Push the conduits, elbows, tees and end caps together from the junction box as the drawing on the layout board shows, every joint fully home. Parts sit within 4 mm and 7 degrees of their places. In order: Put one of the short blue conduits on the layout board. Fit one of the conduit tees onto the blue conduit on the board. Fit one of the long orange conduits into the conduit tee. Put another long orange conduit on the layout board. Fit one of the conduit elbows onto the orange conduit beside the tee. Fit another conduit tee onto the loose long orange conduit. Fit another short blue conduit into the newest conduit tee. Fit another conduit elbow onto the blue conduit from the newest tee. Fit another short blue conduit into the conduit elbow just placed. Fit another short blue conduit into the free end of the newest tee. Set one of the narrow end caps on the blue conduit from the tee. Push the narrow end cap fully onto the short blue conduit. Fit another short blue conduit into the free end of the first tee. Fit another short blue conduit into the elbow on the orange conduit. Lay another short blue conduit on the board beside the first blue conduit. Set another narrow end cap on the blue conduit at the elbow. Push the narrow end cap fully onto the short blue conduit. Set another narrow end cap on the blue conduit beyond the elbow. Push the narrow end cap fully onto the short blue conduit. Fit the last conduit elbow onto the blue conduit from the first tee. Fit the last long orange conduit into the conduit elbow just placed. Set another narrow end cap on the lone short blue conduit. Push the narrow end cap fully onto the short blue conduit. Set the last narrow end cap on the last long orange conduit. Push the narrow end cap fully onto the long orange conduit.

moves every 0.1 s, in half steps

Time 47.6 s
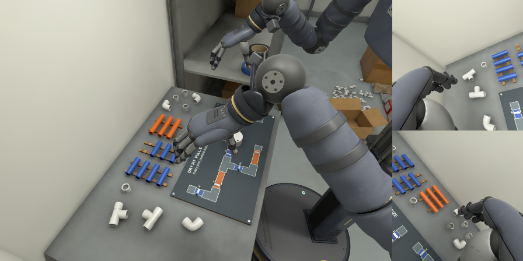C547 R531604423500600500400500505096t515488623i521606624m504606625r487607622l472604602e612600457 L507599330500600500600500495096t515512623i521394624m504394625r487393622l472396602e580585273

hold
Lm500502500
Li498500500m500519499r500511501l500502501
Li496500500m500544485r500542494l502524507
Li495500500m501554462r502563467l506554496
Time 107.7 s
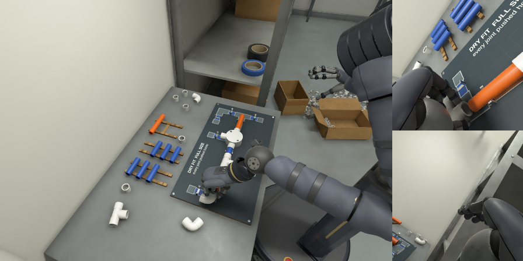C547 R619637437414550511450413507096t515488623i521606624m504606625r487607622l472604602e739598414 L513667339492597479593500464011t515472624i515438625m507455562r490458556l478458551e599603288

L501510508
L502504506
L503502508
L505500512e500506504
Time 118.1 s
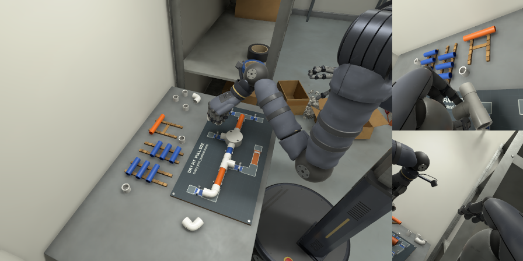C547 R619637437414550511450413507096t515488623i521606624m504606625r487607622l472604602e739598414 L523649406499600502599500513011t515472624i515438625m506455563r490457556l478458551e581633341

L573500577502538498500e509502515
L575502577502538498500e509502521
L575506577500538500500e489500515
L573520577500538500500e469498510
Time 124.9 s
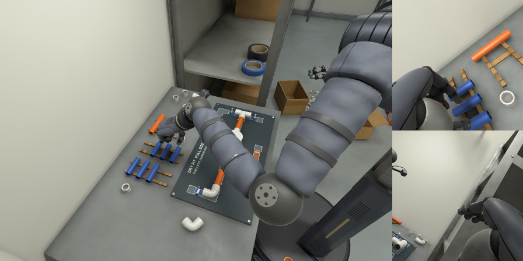C547 R619637437414550511450413507096t515488623i521606624m504606625r487607622l472604602e739598414 L477655382500600501593500463014t515474624i515433625m507456575r490460566l478461560e537598301

L438516460
L462518474
L483512487498500502500
hold
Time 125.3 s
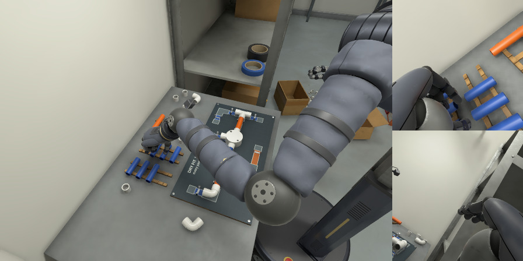C547 R619637437414550511450413507096t515488623i521606624m504606625r487607622l472604602e739598414 L468658376500600500593500463014t515474624i515433625m507456575r490460566l478461560e535595300

hold
hold
hold
L505522512
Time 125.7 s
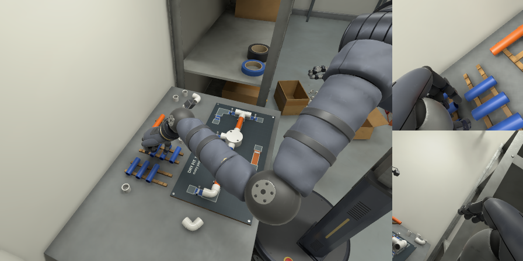C547 R619637437414550511450413507096t515488623i521606624m504606625r487607622l472604602e739598414 L468658376500600500593500463014t515474624i515433625m507456575r490460566l478461560e535596300

L509544521
L507548516
L502540506
L500528500
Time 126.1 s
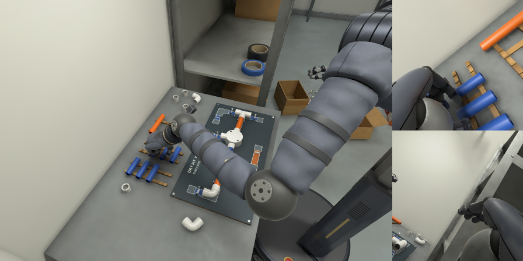C547 R619637437414550511450413507096t515488623i521606624m504606625r487607622l472604602e739598414 L469667379500600500593500463014t515474624i515433625m507456575r490460566l478461560e537602304

L500516500
L500508500
hold
L500500500
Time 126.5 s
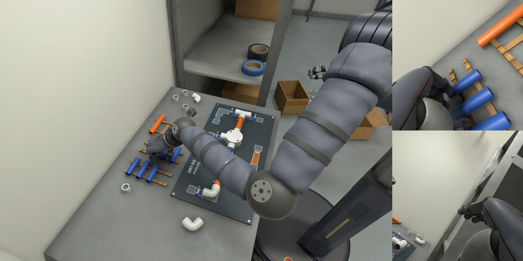C547 R619637437414550511450413507096t515488623i521606624m504606625r487607622l472604602e739598414 L469670379500600500593500463014t515474624i515433625m507456575r490460566l478461560e537603305

Lt500495500i500503500
Lt500494500
Li500504500
Lt500495500i500504500
Lt500497499i500502499
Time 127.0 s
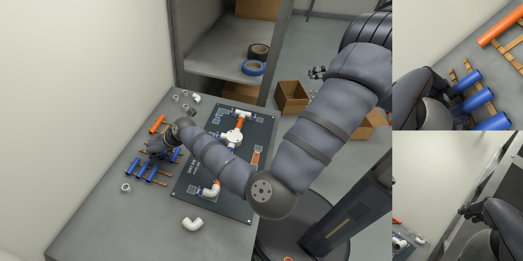C547 R619637437414550511450413507096t515488623i521606624m504606625r487607622l472604602e739598414 L469669379500600500593500463007t515469625i515436626m507456575r490460566l478461560e537603305

Lt501491497i501508497m500500497r500500498l501500498
Lt501485495i502514495r500500497
Lt501484494i502515495m500500497r500500497l501500497
Lm500500497r500500497
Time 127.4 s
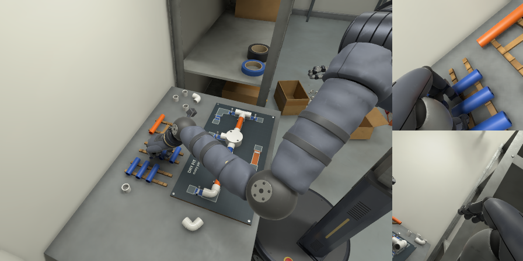C547 R619637437414550511450413507096t515488623i521606624m504606625r487607622l472604602e739598414 L469669379500600500593500463005t515467624i515437625m507456572r490460564l479461557e537603305

Li503515495m500500497r500500497l501500497
Lm500500497r500500497
Lt502485495m500500497r500500497l500500498
Lm500500497r500500497l500500498
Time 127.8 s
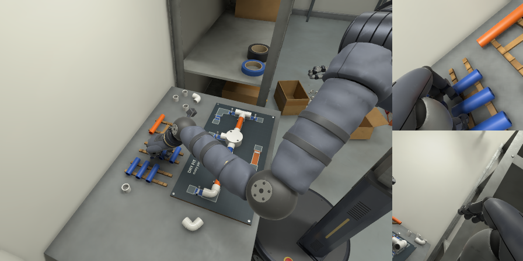C547 R619637437414550511450413507096t515488623i521606624m504606625r487607622l472604602e739598414 L469669379500600500593500463005t515466623i516437625m507456568r491460560l479461554e537603305

L500496500
L500484500m500500497r499499498l500499498
L504466502500502500500
L517444517500512500500
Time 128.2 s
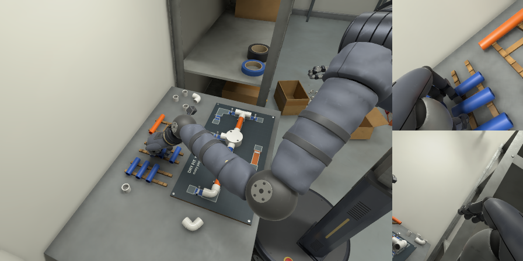C547 R619637437414550511450413507096t515488623i521606624m504606625r487607622l472604602e739598414 L469666379500600500593500463005t515466624i516437625m507456564r490460557l479460552e536601304

L534430538500526500500m500499498r500499499l500499499
L556444564500544498500
L577466583500558498500
L584486592502564498500r500498499l500499500
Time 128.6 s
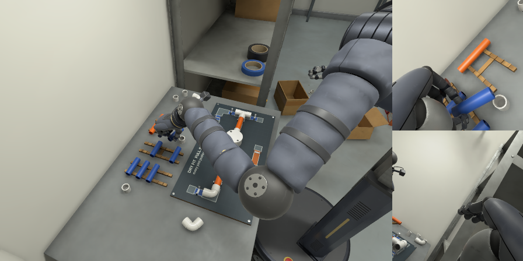C547 R619637437414550511450413507096t515488623i521606624m504606625r487607622l472604602e739598414 L481655391500600500578500437005t515466624i516437625m507455563r490459557l478459551e531594303

L586496594502566498500
L586500596500568498500
L588500596500568498500
L588500596502566498500
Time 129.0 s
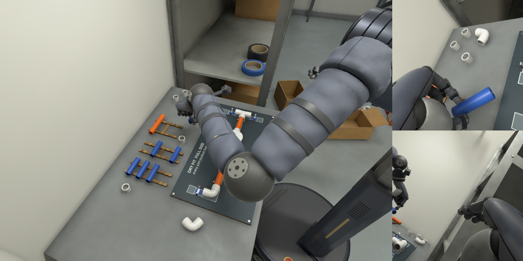C547 R619637437414550511450413507096t515488623i521606624m504606625r487607622l472604602e739598414 L499654411501600499539499408005t515466624i516437625m507455562r490457556l478458551e525596312

L588502598502566498500
L586504598502568498500
L586506596502568498500
L582522591500564498500
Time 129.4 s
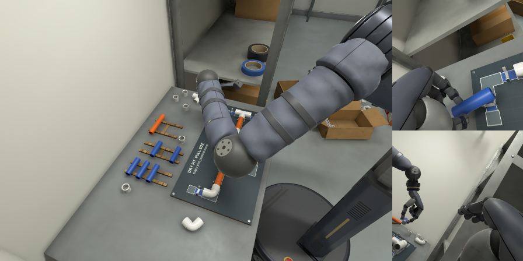C547 R619637437414550511450413507096t515488623i521606624m504606625r487607622l472604602e739598414 L517655432501600500490500400005t515466624i516437625m507455562r490457556l478458551e522602330

L573540581500556500500
L545546551502534500500
L517542519502514500500
L502526500t503486496
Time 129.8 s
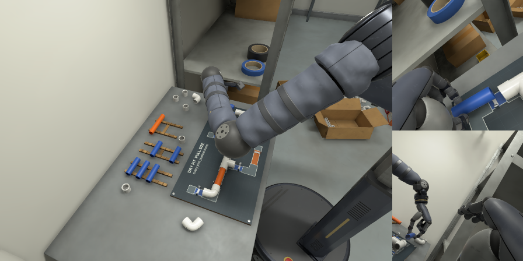C547 R619638437414550511450413507096t515488623i521606624m504606625r487607622l472604602e739598414 L528664444501600499463500407005t515466624i516437625m507455562r490457556l478458551e524608344

L500510496
hold
hold
L502510500
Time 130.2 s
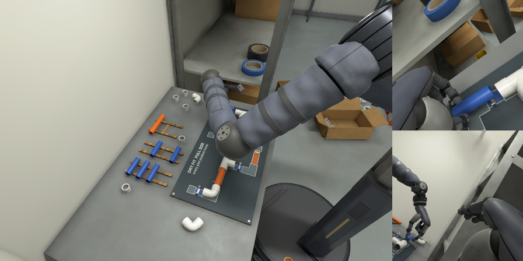C547 R619637437414550511450413507096t515488623i521606624m504606625r487607622l472604602e739598414 L528665443501600500463500407006t516467624i516437625m507455562r490457556l478458551e525609344

L504520498500498502500
L506520498502500504500
L506512498502500504500
L506506498
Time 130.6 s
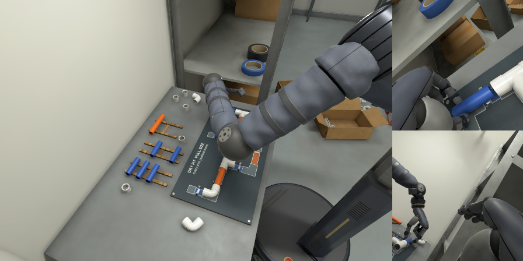C547 R619637437414550511450413507096t515488623i521606624m504606625r487607622l472604602e739598414 L529669443499600500464500407006t516467624i516437625m507455562r490457556l478458551e526610343

L508502499
L510500497500500498500
L512500495
hold
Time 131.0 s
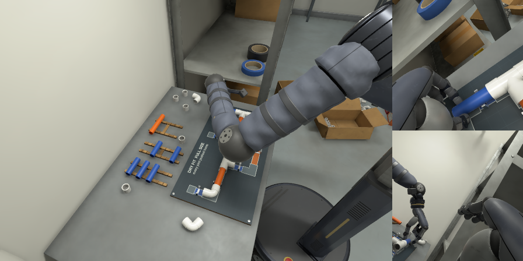C547 R619637437414550511450413507096t515488623i521606624m504606625r487607622l472604602e739598414 L531669442500600500464500407006t516467624i516437625m507455562r490457556l478458551e527610343

L502498498
hold
L500500500
L502500500
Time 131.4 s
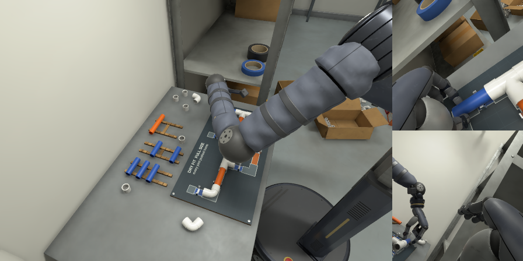C547 R619637437414550511450413507096t515488623i521606624m504606625r487607622l472604602e739598414 L531669442500600500464500407006t516467624i516437625m507455562r490457556l478458551e527610342

L508500497498500498500
L514500493
L518500493
L518500493
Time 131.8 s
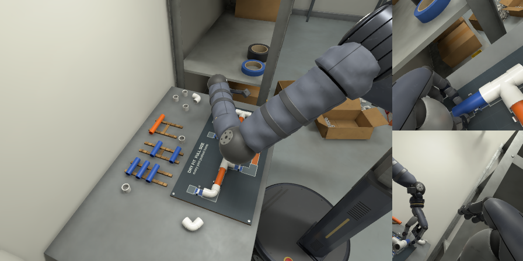C547 R619637437414550511450413507096t515488623i521606624m504606625r487607622l472604602e739598414 L534669441501600499464500407006t516467624i516437625m507455562r490457556l478458551e527610341

hold
L504500498
hold
hold
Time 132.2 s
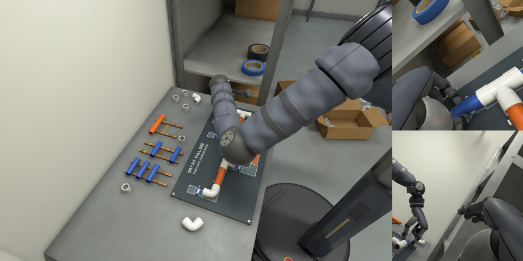C547 R619637437414550511450413507096t515488623i521606624m504606625r487607622l472604602e739598414 L535669441501600500464500407006t516467624i516437625m507455562r490457556l478458551e527611341

Lt502488497i501511497
Lt500496499i500504499
Lt500501500i500499500
Lt501502500i501498500
Lt501503500i501497500
hold
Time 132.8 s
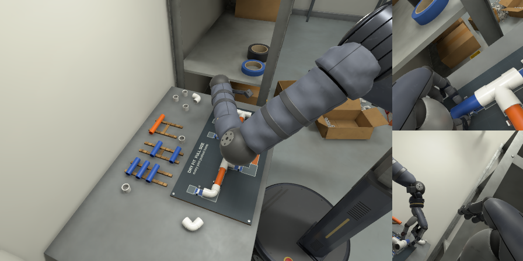C547 R619637437414550511450413507096t515488623i521606624m504606625r487607622l472604602e739598414 L535669440501600499464500407011t516470624i517434625m507455562r490457556l478458551e527611341

Lt500503500i500499500m500500501r500500501l500500501
Lt500503500i499500500m500501505r500502504l501502503
Li499500500m500502507r500501503l501503504
Lt500502500i499499500m500502508r500502506l501503504
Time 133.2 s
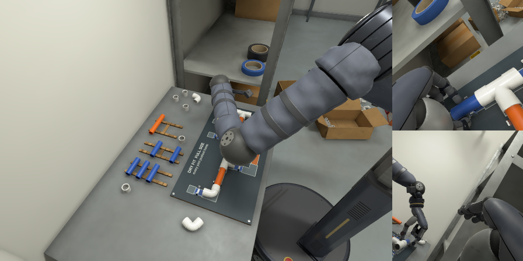C547 R619637437414550511450413507096t515488623i521606624m504606625r487607622l472604602e739598414 L535669440501600499464500407013t516473624i516433625m507457568r490459559l479461555e527611341

Lm499500506l500501504
Lr500500504
Lr500500502l500499503
L500498500i500499500m500500502r500500502
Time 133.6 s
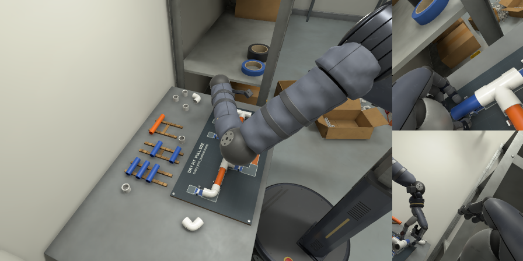C547 R619637437414550511450413507096t515488623i521606624m504606625r487607622l472604602e739598414 L535669441501600499464500407015t515474624i515432625m506457573r490460564l478461559e527611341

L500486500
L498470496500498500500t500505500i500495500r500500501
L493448480500488500500t500506500
L487434455500474500500
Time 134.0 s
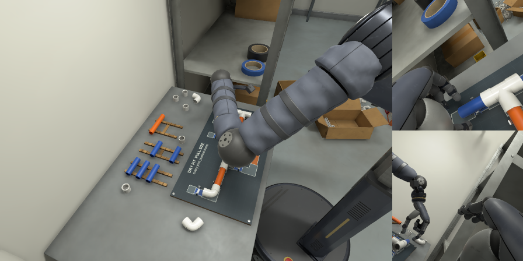C547 R619638437414550511450413507096t515488623i521606624m504606625r487607622l472604602e739598414 L534660438501600500470500405022t515479624i516427625m506457574r490460566l479461559e526609338

L477444424500454500500
L468468402500440500500
L465486392500434500500
L467494392500432500500e537466390
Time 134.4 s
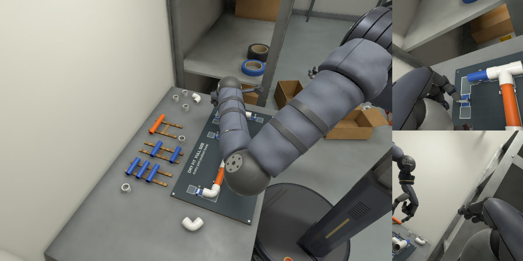C547 R619637436414550511450413507096t515488623i521606624m504606625r487607622l472604602e739598414 L527654417501600500513500401023t515480624i516427625m506457574r490460566l479461559e527601316

L467500394500432500500e547470399
L465502394500432500500e554472409
L465502394498432500500e563478418
L465502392498432500500e577488429
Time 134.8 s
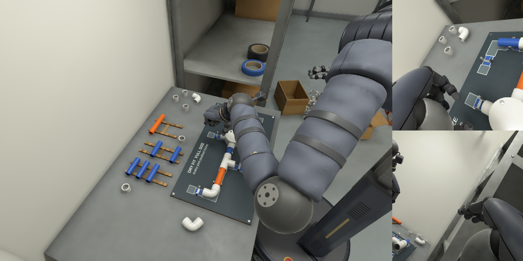C547 R619637437414550511450413507096t515488623i521606624m504606625r487607622l472604602e739598414 L520654394501600501559500419023t515480624i516427625m506457574r490460566l479461559e538594296

L465504392498432500500
L463504389498432500500
L463504389498430502500
L465504388498430502500
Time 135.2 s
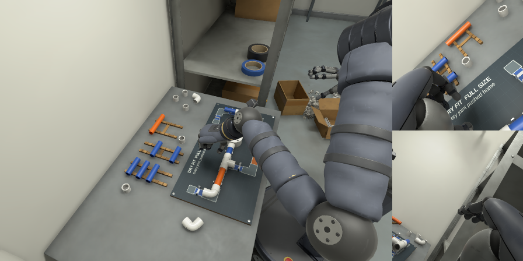C547 R619637437414550511450413507096t515488623i521606624m504606625r487607622l472604602e739598414 L513654372500600502590501457023t515480624i516427625m506457574r490460566l479461559e558594284

L465504388498430500500e585512481
L465504388496432498500
L465504390496432500500
L465504390498430500500
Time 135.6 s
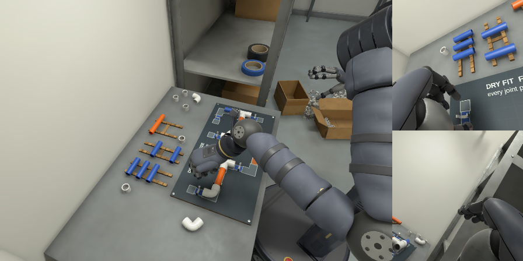C547 R619637437414550511450413507096t515488623i521606624m504606625r487607622l472604602e739598414 L505654348500600501600500506023t515480624i516427625m506457574r490460566l479461559e574597282

L465504390498430500500e543522511
L467506390498430498500e527522514
L467512390498432498500e519528519
L469520396498436498500e510530525
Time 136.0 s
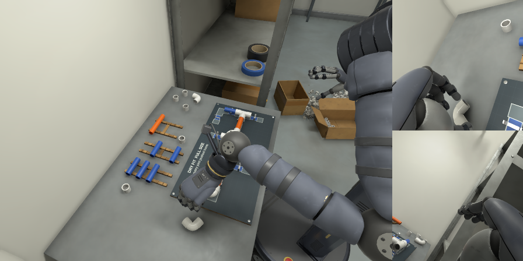C547 R619637437414550511450413507096t515488623i521606624m504606625r487607622l472604602e739598414 L498655325499600500585500553023t515480624i516427625m506457574r490460566l479461559e581601284

L477528420500450498500e503526522
L485532451500468500500
L493524478498484500500
hold
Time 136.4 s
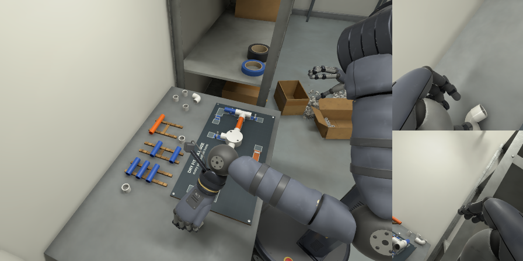C547 R619637437414550511450413507096t515488623i521606624m504606625r487607622l472604602e739598414 L495659316500600500572500569023t515480624i516427625m506457574r490460566l479461559e581606288

L502502500
hold
L500504500
L492522507
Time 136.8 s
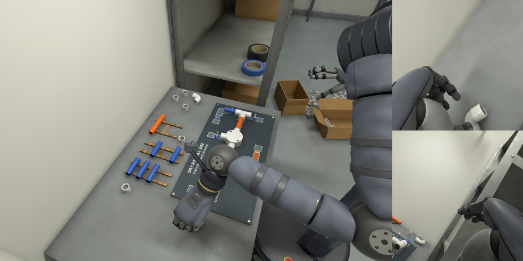C547 R619637437414550511450413507096t515488623i521606624m504606625r487607622l472604602e739598414 L495660316500600500572500569023t515480624i516427625m506457574r490460566l479461559e581606288

L485540515
L489546511
L496540504
L500528500
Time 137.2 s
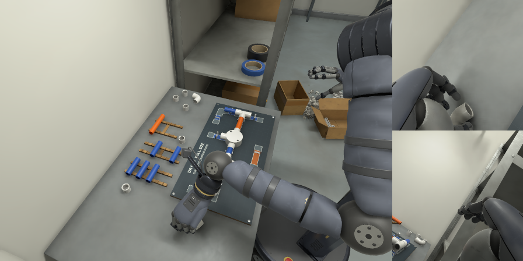C547 R619637437414550511450414507096t515488623i521606624m504606625r487607622l472604602e739598414 L493669318500600500572500569023t515480624i516427625m506457574r490460566l479461559e579609292

L502516500
L502508500e498498498
hold
hold
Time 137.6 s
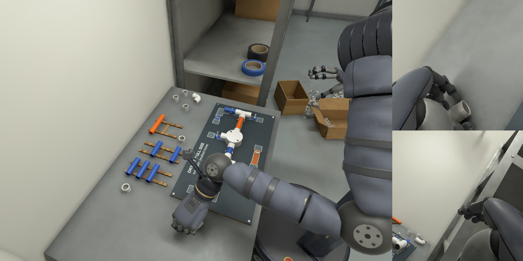C547 R619637437414550511450413507096t515488623i521606624m504606625r487607622l472604602e739598414 L493671318500600500572500569023t515480624i516427625m506457574r490460566l479461559e579610292

Lt500496500i500503500
Lt500495500i500504500
Lt500495500
Lt499496500i499504500
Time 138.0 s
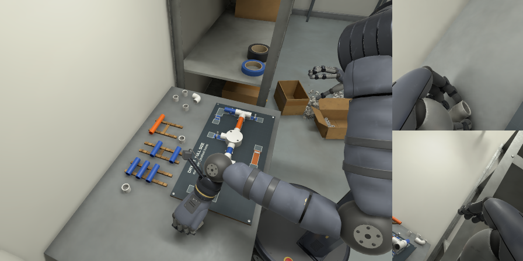C547 R619637437414550511450413507096t515488623i521606624m504606625r487607622l472604602e739598414 L493671318500600500572500569016t515475624i516430625m506457574r490460566l479461559e579610292

Lt499496500i499504500
Lt500496500i500504500
Lt500496500i500504500
Lt500499500i500505500
Lt501495499i501505499m500500499
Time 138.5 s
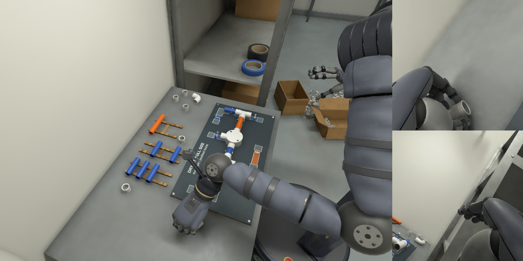C547 R619637437414550511450413507096t515488623i521606624m504606625r487607622l472604602e739598414 L493671318500600500572500569011t515472625i515434626m506457574r490460566l479461559e579610292

Lt501489497i502511497m500500497r500500497l500500497
Lt502483495i503515495l501500497
Li502515495m500500497r500500497
Lt502482495i502516495m500500497r500500497l501499498
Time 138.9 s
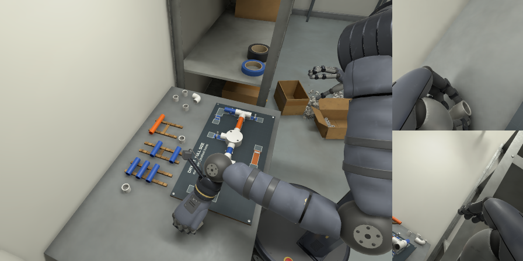C547 R619637437414550511450413507096t515488623i521606624m504606625r487607622l472604602e739598414 L493671318500600500572500569009t515470624i516436625m506457571r490460563l479461557e579610292

Lm500500497l501500498
Lm500500497r500500497l500500498
L500498500m500500497r500500497l500500498
L500486500
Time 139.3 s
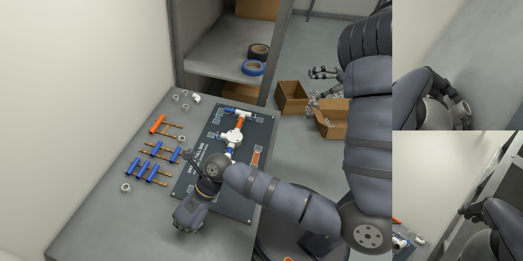C547 R619637437414550511450413507096t515488623i521606624m504606625r487607622l472604602e739598414 L493671318500600500572500569009t515470624i516435625m506457567r491460559l479460554e579610292

L500468500m500500497r499499498l500499498
L501440508500504500500
L507422522500512500500e493474478
L515420553500532500500t502483495m500499498r500499499l500499499e490466471
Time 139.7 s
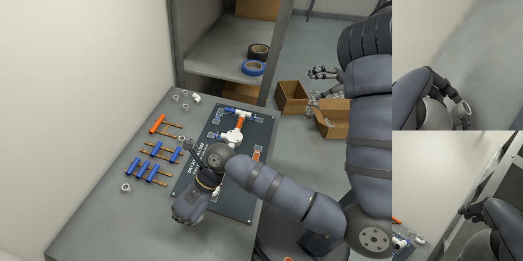C547 R619637437414550511450413507096t515488623i521606624m504606625r487607622l472604602e739598414 L494659320500600500575500566009t515470624i516435625m506457564r490459557l479459552e579606289

L523432582500550498500e486466471
L530458600500562498500e479470477
L531482608500568500500r500499499e473474482
L531496612500570500500
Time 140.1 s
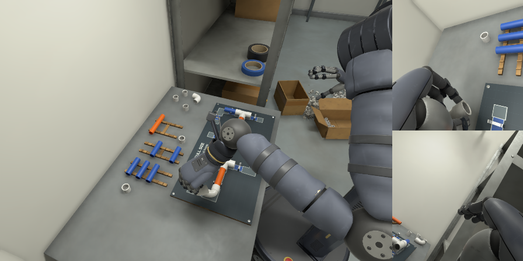C547 R619637437414550511450413507096t515488623i521606624m504606625r487607622l472604602e739598414 L499649340500600499596500529009t515470624i516435625m506456563r490458556l478458551e574600284

L531500612500570498500
L531500612500570498500
L531500612502570500500e432480506
L531500612502570500500e419478513
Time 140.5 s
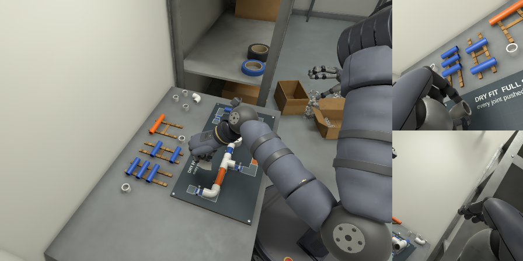C547 R619637437414550511450413507096t515488623i521606624m504606625r487607622l472604602e739598414 L506649363500600499598500478009t515470624i516435625m506456563r490458556l478458551e562596284

L531502612502570498500
L529502614502570498500
L529500614500570500500
L531500612500568500500
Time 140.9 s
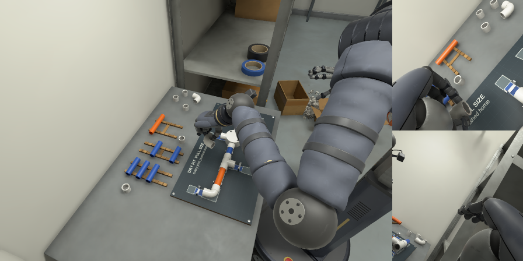C547 R619637437414550511450413507096t515488623i521606624m504606625r487607622l472604602e739598414 L513649387500600498574499432009t515470624i516435625m506456563r490458556l478458551e543593292

L529500612502568500500
L529500612502570500500
L529498612502570500500
L529500612502568498500
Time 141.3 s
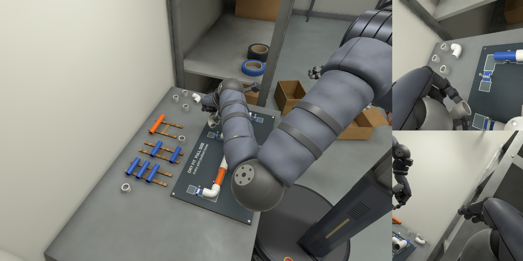C547 R619637437414550511450413507096t515488623i521606624m504606625r487607622l472604602e739598414 L519649411498600498531499405009t515470624i516435625m506456563r490458556l478458551e528596308

L529502614502568498500
L529512614502570500500
L529528610502568500500
L524558592502554500500
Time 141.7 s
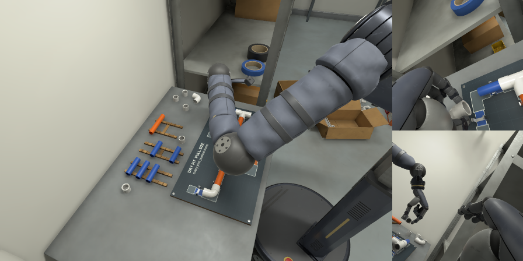C547 R619637437414550511450413507096t515488623i521606624m504606625r487607622l472604602e739598414 L526652434498600499481499402009t515470624i516435625m506456563r490458556l478458551e522603332

L516578567502538500500
L508568535502520500500
L501544510502508500500
L500522500
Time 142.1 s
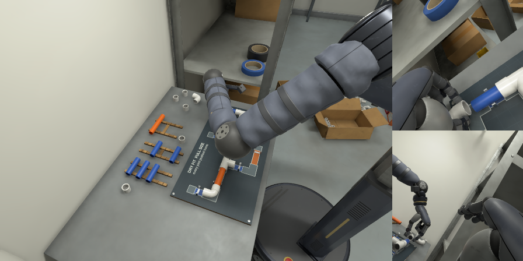C547 R619637437414550511450413507096t515488623i521606624m504606625r487607622l472604602e739598414 L528666443498600500463499407009t515470624i516435625m506456563r490458556l478458551e524608344

hold
L500500500
hold
L500500500
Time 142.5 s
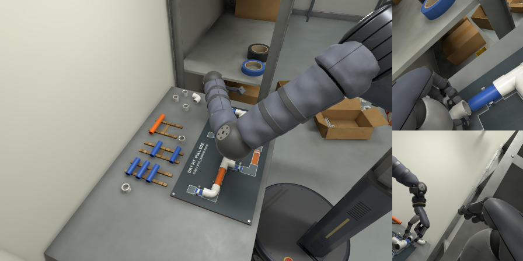C547 R619637437414550511450413507096t515488623i521606624m504606625r487607622l472604602e739598414 L528667443498600500463500407009t515470624i516435625m506456563r490458556l478458551e525608344

L502506500498498500500
L506510498
L508508499
L508504497
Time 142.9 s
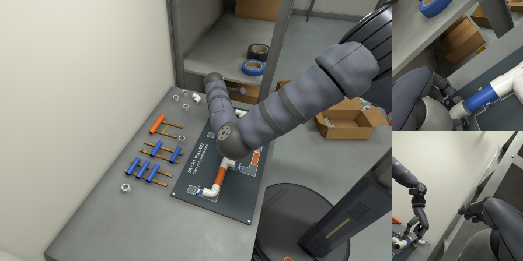C547 R619637437414550511450413507096t515488623i521606624m504606625r487607622l472604602e739598414 L529668443498600499464499407009t515470624i516435625m506456563r490458556l478458551e525609344

L510500497
L512500495
Lt503483495m500499500r500499500
hold
